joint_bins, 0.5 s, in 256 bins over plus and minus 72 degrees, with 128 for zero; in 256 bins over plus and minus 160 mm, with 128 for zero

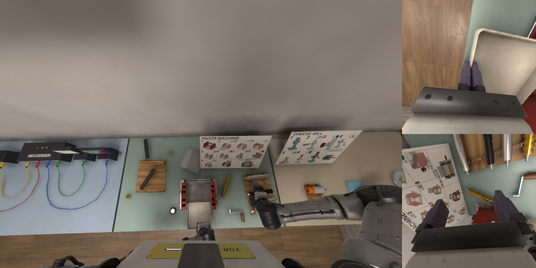R joints 40 59 -124 130 -11 -76 21, 176 -287 1104, 38 -10 -92, -92 0 -38, 94. L joints -18 6 -72 76 -20 -79 -8, -24 9 919, 0 25 -97, 100 3 1, 2. Torso joints 752. Base. Head 0 69. Camera 216 0 1876, 36 0 -93, 0 -100 0

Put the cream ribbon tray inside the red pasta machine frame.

128 128 128 128 128 128 128 255 139 127 135 128 137 126 117 0 128 128 128 128 128 128
